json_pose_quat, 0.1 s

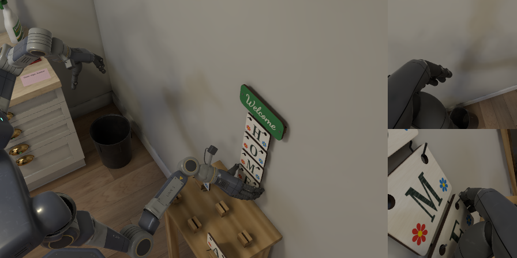R 707 -381 133, 87 -16 -46, -18 -98 -1, 96, tips 15 -15 121, 21 113 119, 4 110 122, -12 111 119, -28 104 102. L 454 158 425, 0 0 -100, -100 0 0, 96, tips 15 12 123, 21 -106 124, 4 -106 125, -13 -107 122, -28 -104 102. Base. Camera -23 -852 1428, 44 46 -77, 72 -70 0
{"right": {"position": [0.707, -0.381, 0.133], "rotation": [0.045, 0.851, -0.081, 0.517], "gripper": 0.096, "thumb": [0.015, -0.015, 0.121], "index": [0.021, 0.113, 0.119], "middle": [0.004, 0.110, 0.122], "ring": [-0.012, 0.111, 0.119], "little": [-0.028, 0.104, 0.102]}, "left": {"position": [0.454, 0.158, 0.425], "rotation": [0.001, 0.707, -0.707, -0.001], "gripper": 0.096, "thumb": [0.015, 0.012, 0.123], "index": [0.021, -0.106, 0.124], "middle": [0.004, -0.106, 0.125], "ring": [-0.013, -0.107, 0.122], "little": [-0.028, -0.104, 0.102]}, "base": [0.000, 0.000, 0.000]}

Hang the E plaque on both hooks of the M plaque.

{"right": {"position": [0.694, -0.378, 0.135], "rotation": [0.045, 0.851, -0.080, 0.518], "thumb": [0.016, -0.024, 0.116], "index": [0.021, 0.122, 0.114], "middle": [0.004, 0.117, 0.118], "ring": [-0.012, 0.119, 0.114], "little": [-0.028, 0.115, 0.094]}, "left": {"rotation": [0.000, 0.707, -0.707, -0.001]}}
